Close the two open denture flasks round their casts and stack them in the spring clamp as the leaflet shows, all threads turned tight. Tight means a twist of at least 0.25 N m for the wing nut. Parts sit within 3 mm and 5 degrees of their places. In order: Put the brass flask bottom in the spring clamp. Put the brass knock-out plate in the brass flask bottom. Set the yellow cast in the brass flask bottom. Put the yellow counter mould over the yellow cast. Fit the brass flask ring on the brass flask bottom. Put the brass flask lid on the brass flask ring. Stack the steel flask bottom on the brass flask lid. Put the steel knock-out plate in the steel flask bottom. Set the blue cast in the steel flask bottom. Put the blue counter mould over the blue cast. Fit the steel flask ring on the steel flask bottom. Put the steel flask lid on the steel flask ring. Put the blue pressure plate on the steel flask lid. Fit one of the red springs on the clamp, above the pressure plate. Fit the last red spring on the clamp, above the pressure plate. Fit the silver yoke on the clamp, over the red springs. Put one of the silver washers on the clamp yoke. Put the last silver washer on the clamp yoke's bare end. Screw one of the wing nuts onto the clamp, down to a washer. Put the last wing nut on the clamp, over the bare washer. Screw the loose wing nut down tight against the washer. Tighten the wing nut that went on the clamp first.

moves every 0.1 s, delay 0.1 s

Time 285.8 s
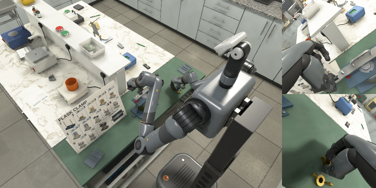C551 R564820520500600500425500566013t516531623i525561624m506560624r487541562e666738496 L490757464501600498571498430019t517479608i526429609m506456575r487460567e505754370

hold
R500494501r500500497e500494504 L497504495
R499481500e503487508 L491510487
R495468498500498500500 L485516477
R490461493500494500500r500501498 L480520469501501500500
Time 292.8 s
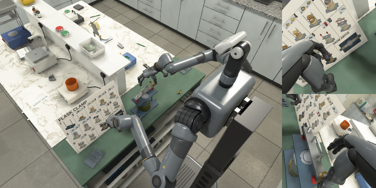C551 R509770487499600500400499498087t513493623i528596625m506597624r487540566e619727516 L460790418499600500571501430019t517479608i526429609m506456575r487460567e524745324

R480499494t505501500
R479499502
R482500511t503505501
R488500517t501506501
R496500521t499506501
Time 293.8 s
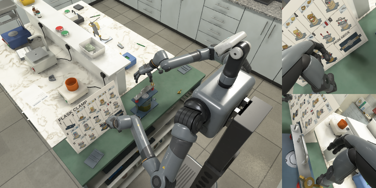C551 R505770496499600500400499499078t518502625i528596625m506597624r487540566e619725518 L459790418499600500571501430019t517479608i526429609m506456575r487460567e524745324

R517501488t497494499
R512500483t499494499
R503500479t501494499
R495500479t502495499
R488500482t503496499
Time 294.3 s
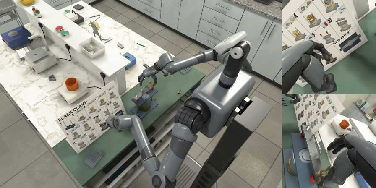C551 R510771488499600500400499498085t513495623i528596625m506597624r487540566e621727517 L460790418499600500571501430019t517479608i526429609m506456575r487460567e524745324

R484500488t504498500
R488500493t504501501
R494499497t504503501
Rt503505502
Rt502506502
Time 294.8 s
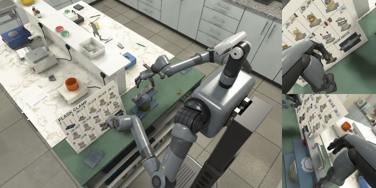C551 R505771485500600500400500498089t517492623i528596625m506597624r487540566e616728516 L459790418499600500571501430019t517479608i526429609m506456575r487460567e524745324

Rt501506501
Rt501507501
R493501502t500506501
R485501505t500505501
R484500511
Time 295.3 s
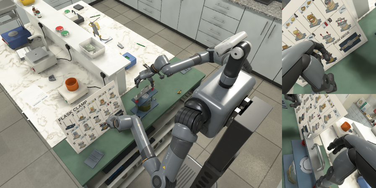C551 R503771486499600500400499498084t519496624i528596625m506597624r487540566e613728515 L460790418499600501571501430019t517479608i526429609m506456575r487460567e524745324

R488500517t499505501
R495500521
R503500521t497503500
R512501518t496501499
R519501513t496498499
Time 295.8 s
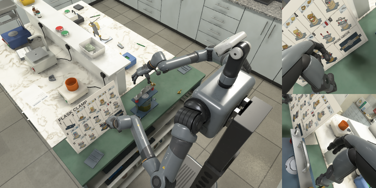C551 R501771495499600500400499499078t519502625i528596625m506597624r487540566e614726516 L459790418499600501571501430019t517479608i526429609m506456575r487460567e524745324

R521500504t496496499
R521501496t497494499e519497504
R517501488t498493499
R512501482t500493499
R503500479t501494499
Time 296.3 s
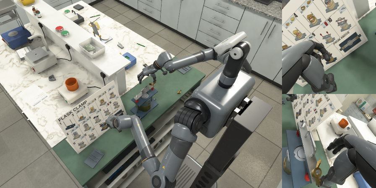C551 R510771492499600500400499498082t513498624i528596625m506597624r487540566e623726518 L459790418499600500571501430019t517479608i526429609m506456575r487460567e524745324

R495500479t503495499
R488500482
R482500488t504499500
R479499496t504502501
R479499504t504503501
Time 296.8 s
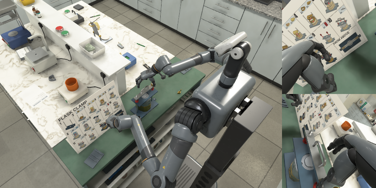C551 R504771485500600500400500498089t516491622i528596625m506597624r487540566e615728516 L460790418499600500571501430019t517479608i526429609m506456575r487460567e524745324

R483500512t503505501
R489500519t501507502
R497500521t499507502
R506500522t497506501
R514501518
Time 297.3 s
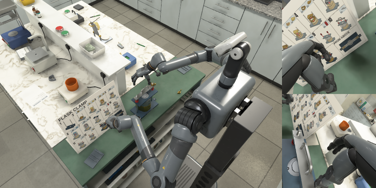C551 R500771493499600500400499499082t521498624i528596625m506597624r487540566e613726516 L459790418499600501571501430019t517479608i526429609m506456575r487460567e524745324

R519501512t495501500
R521501502t496498499
R521501495t496496499
R517501487t497494499
R511500481t499493499
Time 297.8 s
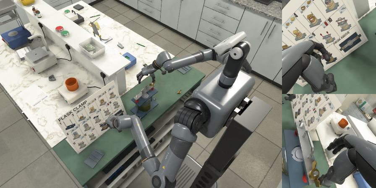C551 R510772494499600500400499499080t514501624i528596625m506597624r487540566e622726517 L459790418499600500571501430019t517479608i526429609m506456575r487460567e524745324

R502500478t501494499
R493500479
R486500484t503497500e483502497
R481500489t504499500
R484500495t505502501
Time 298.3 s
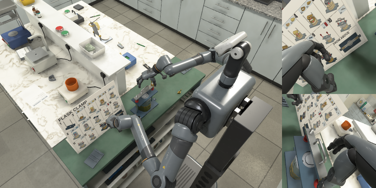C551 R506772486500600500400500498090t514490622i528596625m506597624r487540566e617728516 L460790418499600500571501430019t517479608i526429609m506456575r487460567e524745324

hold
Rt504507502
Rt502509502
Rt502510502
R503499499t501510502
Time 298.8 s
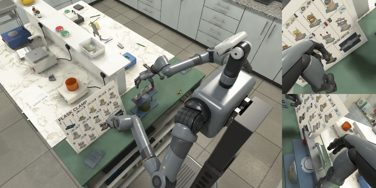C551 R505772485499600500400499498088t518492623i528597625m506597624r487540566e615729515 L460790418499600500571501430019t517479608i526429609m506456575r487460567e524745324

R509498499t501509502
R510493499t500507501
R507488500t499502500
R505480501t498497499
R505473501t498498499i500498500m500499500
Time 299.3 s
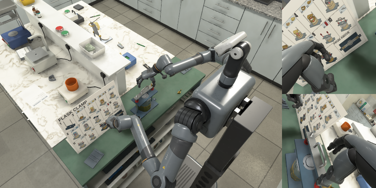C551 R508767484499600500400499498080t518501624i528597625m506597624r487540566e618727517 L459790418499600501571501430019t517479608i526429609m506456575r487460567e524745324

R517478507t499504499i499493500m500493500
R534488515t499511500i499488500m500488500
R547497521t500512500i499488500m500488500
R551501522500500500500t500512500i499488500m500488500e556480502
R550508521t500511500i499488500m500488500
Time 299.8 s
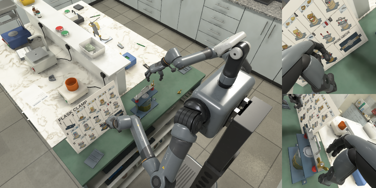C551 R526761492499600500400499499055t517511624i527582625m506583624r487540566e638719519 L459790418499600501571501430019t517479608i526429609m506456575r487460567e524745324

R547514520t500510500i499488500m500488500
R540520518500504499500t500509500i500495500m500494500
R533525515500510499500t500502500i500495500m500495500
R529530512500515499500t500502500m500497500
R526533511500518500500i500499500m500499500
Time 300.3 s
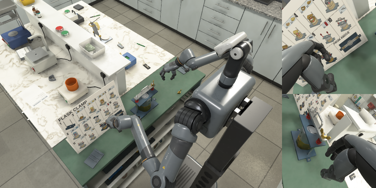C551 R547772501499600500401499512034t517521624i526571625m506571624r487540566e661713513 L459790418499600501571501430019t517479608i526429609m506456575r487460567e524745324

R526537512500519500500t501511498i500495499m500495499r500500499
R527542512500519500500t500502500i500499500m500499500r500500501
R528545512500518500500t500507498i500496499m500496499r500500499
R528545512500518500500t499496501i500502501m500501501r500500501
R527543512500518500500
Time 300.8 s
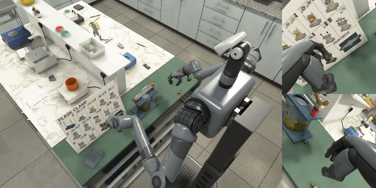C551 R561794508499600499411499545024t517528623i525568624m506568624r487540566e672723502 L459790418499600501571501430019t517479608i526429609m506456575r487460567e524745324

R526542512500518500500t500496501
R523536510501515499500i500501500m500501500e508518480
R518528507501511499500e505513485
R510516504500507500500
R504506502
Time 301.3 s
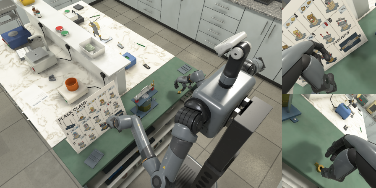C551 R572811512499600499424500565030t517524624i526570625m506570625r487540567e676731492 L459790418499600501571501430019t517479608i526429609m506456575r487460567e524745324

hold
hold
R500507499501499499500
R500514499501498499500
R499516499
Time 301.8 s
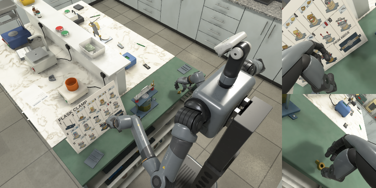C551 R572814512500600500424500565030t517524624i526570625m506570625r487540567e675733491 L459790418499600501571501430019t517479608i526429609m506456575r487460567e524745324

R499514500
R500514500
R500513500
R500508500
hold
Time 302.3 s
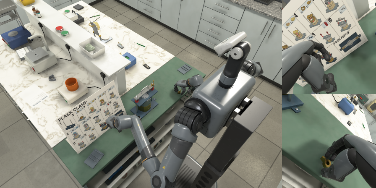C551 R572820512500600500423500564031t517523623i526570625m506570625r487540567e674737490 L459790418499600501571501430019t517479608i526429609m506456575r487460567e524745324

Rt500506500i499494500m500494500
Rt500511500i499488500m500489500
Rt500512500i499488500m500489500
Rt501506499i500497499m500498499
Rt502513497i500495498m500496498r500500497
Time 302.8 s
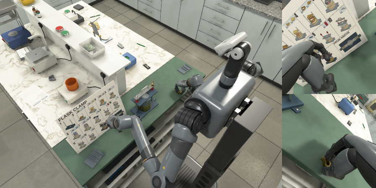C551 R572820512500600500423500564016t516528624i525560625m506560625r487540567e674736490 L460790418499600501571501430019t517479608i526429609m506456575r487460567e524745324

Rt502518495i499493497m500494497
Rt502518495r500500497
Rm500494498r500500497
Ri499493498m500493497r500500497
Rr500500497
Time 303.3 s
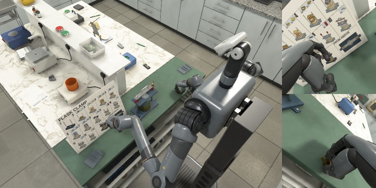C551 R572820512500600500423500564013t516531624i525560624m506560624r487540562e674737490 L460790418499600501571501430019t517479608i526429609m506456575r487460567e524745324

Rr500500497
R500495501
R499482500r500501497
R493472495501498500500
R485472485501494500500e496491512
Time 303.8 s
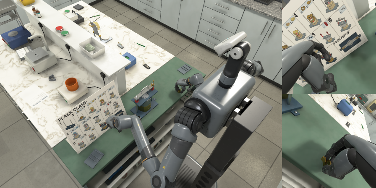C551 R571813512500600500423500564013t516531624i525560624m506560624r487541558e675734491 L459790418499600500571501430019t517479608i526429609m506456575r487460567e524745324

R475474477500490500500r500501499
R468475471500488500500
R464475468500487500500
R464475468500487500500
R464475468499486500500
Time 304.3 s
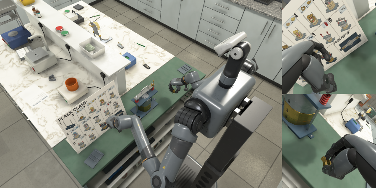C551 R554800497500600501411499546013t516531624i525560624m506560624r487542557e665737498 L459790418499600500571501430019t517479608i526429609m506456575r487460567e524745324

R464475467499486500500e466510514
R464474467500487500500e462509514
R463474467500487500500
R463474468500486500500
R464475468500486500500
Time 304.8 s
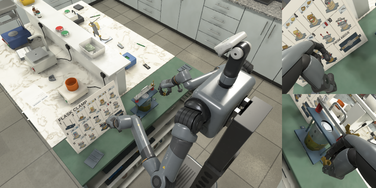C551 R535786479500600501402499521013t516531624i525560624m506560624r487542557e645742504 L459790418499600500571501430019t517479608i526429609m506456575r487460567e524745324

R464475468499487500500
R464474468499487500500
R465475469500486500500
R467477471500485500500
R468478474499484500500
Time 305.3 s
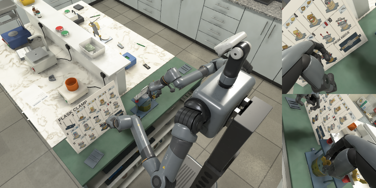C551 R516773462500600502400500495013t516531624i525560624m506560624r487542557e619742506 L459790418499600500571501430019t517479608i526429609m506456575r487460567e524745324

R467478478499485501500
R464481489500487501500
R460486504500489500500
R463491515499491500500
R472496520499493501500
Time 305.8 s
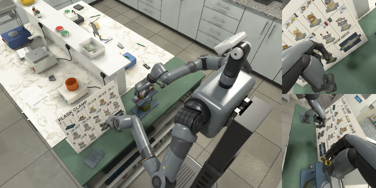C551 R497765459500600501404501472013t516531623i525560624m506560624r487542557e599735506 L459790418499600500571501430019t517479608i526429609m506456575r487460567e524745324

R484499517500495501500
R494499508
R499499502
hold
Rt501515495m500492496r500501499
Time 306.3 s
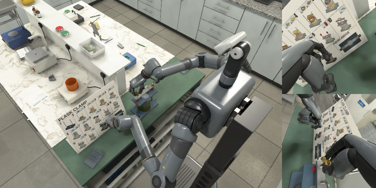C551 R492765463500600501405500468013t516531624i525560624m506560624r487542557e597733507 L459790418499600501571501430019t517479608i526429609m506456575r487460567e524745324

R500502500500501500500
R499504499499503500500
R499505499499503500500
R500504499500502500500e500500500
R500504500e501499501
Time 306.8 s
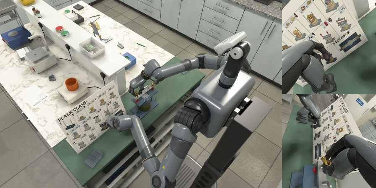C551 R492767463500600501404500471012t516531623i525560624m506560624r486543556e597733506 L459790418499600500571501430019t517479608i526429609m506456575r487460567e524745324

R500503500
R500504500
R500504500
R500505500
R501505500
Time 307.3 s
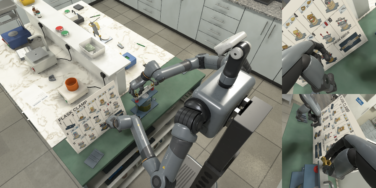C551 R492769463500600501404500471012t516531623i525560624m506560624r486543556e597734506 L459790418499600500571501430019t517479608i526429609m506456575r487460567e524745324

R501505500
R500505500
R500505500
hold
hold
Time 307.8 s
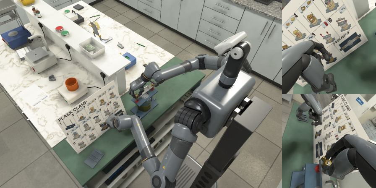C551 R492771463499600501404500471012t516531623i525559624m506560624r486543556e598735506 L459790418499600501571501430019t517479608i526429609m506456575r487460567e524745324

R500500500
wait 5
R500500501500498500500t501508498i500497499m500496498
R499499501499496500500t500501500i500499500m500499500
Rt500499500i500501500m500501500
Rt500499500i500502500m500502500
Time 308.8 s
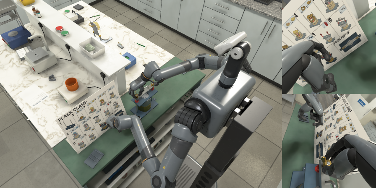C551 R492770463500600500405500468015t516529624i525560625m506560624r486543556e597734506 L459790418499600501571501430019t517479608i526429609m506456575r487460567e524745324

R498500500t500499500i500502500m500503500
R496500500500501500500t500498500i500503500m500503500
R493499500500508500500t500492499i501510500m500509500r500498504
R490499502501517500500t501486499i501515500m500514501r500497506
R489500502501521500500t501481499i502518500m500518501r500498507
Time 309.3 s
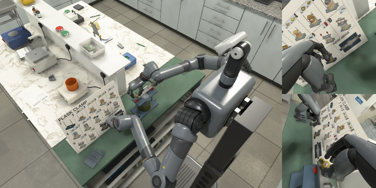C551 R489770464500600500402500480034t516519623i526570625m506570624r487541559e595735504 L460790418499600500571501430019t517479608i526429609m506456575r487460567e524745324

R490500502500521501500t501476498i502518500m500519500r500499506
R492499501500521501500t501477498i502518500m500519500r500500504
R493499499500521500500t500487500i501515500m500516500r500500503
R492499496500521500500t500497501
R490500494501521500500t500503502
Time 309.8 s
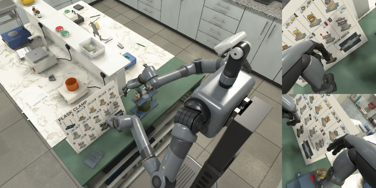C551 R484770464499600500402499519086t517493623i528595625m506596625r487540566e590739497 L459790418499600500571501430019t517479608i526429609m506456575r487460567e524745324

R486500497501521500500
R484500503501520500500i500501500
R485500511500520500500
R487500518500519500500t501504501
R491500522500512501500t501505501
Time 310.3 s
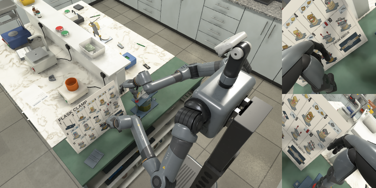C551 R477770467500600501416500554088t517493623i528597625m506597625r487540566e581739489 L459790418499600501571501430019t517479608i526429609m506456575r487460567e524745324

R496500522501505501500t501506501
R504500521501501500500e507497511
R511500518t499505500
R517500512
R521501505t497502500
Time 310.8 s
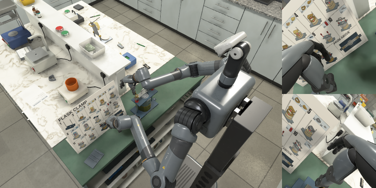C551 R479769476499600501419499558080t520501624i528597625m506597625r487540566e585739493 L459790418499600501571501430019t517479608i526429609m506456575r487460567e524745324

R521501496t496499499
R518501489t496497499
R511501483t497495499
R504500480t498493499
R496500479t500492499
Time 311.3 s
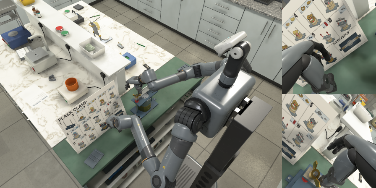C551 R487770471499600502418499558080t514501624i528597625m506597625r487540566e589742493 L459790418499600500571501430019t517479608i526429609m506456575r487460567e524745324

R488500481t501493499
R482500487t502494500
R481499494t504497500
R487499498
Rt504503501
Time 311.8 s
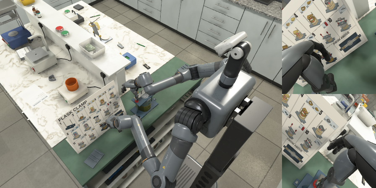C551 R480770465500600502418499557090t515491622i528597625m506597625r487540566e582740488 L459790418499600500571501430019t517479608i526429609m506456575r487460567e524745324

Rt503505501
Rt503506502
Rt502506502
Rt502506501
R497501502
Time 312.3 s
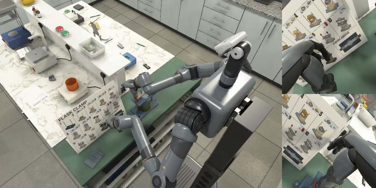C551 R480770465499600502418499557086t518495624i528597625m506597625r487540566e582740488 L460790418499600501571501430019t517479608i526429609m506456575r487460567e524745324

R492501507t501505501
R488500512
R491500518t500504501
R497500521e503495510
R506501520t498504500
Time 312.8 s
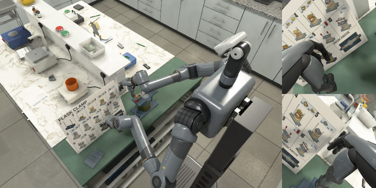C551 R476770472500600502418499558084t520497624i528597625m506597625r487540566e581738489 L459790418499600501571501430019t517479608i526429609m506456575r487460567e524745324

R513501517
R519501510t497502500
R521500503t496500500
R520500494t496498499
R516500487t496496499
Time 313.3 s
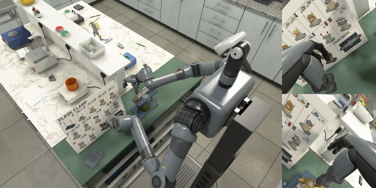C551 R484770475499600501418499558078t517503625i528597625m506597625r487540566e588741494 L459790418499600500571501430019t517479608i526429609m506456575r487460567e524745324

R509501481t497494499
R502500479t498493499
R494500480t500493499
R486500483t502494499
R481500490t504495499
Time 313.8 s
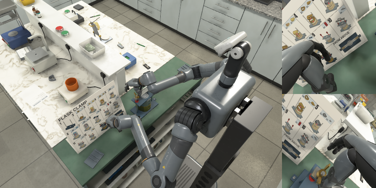C551 R484770467500600502418499558085t512495623i528597625m506597625r487540566e586742490 L460790418499600500571501430019t517479608i526429609m506456575r487460567e524745324

R479500497
R480500506t505501501
R484499513t504503501e492490502
R492500519t503505501
R499500522t501506501
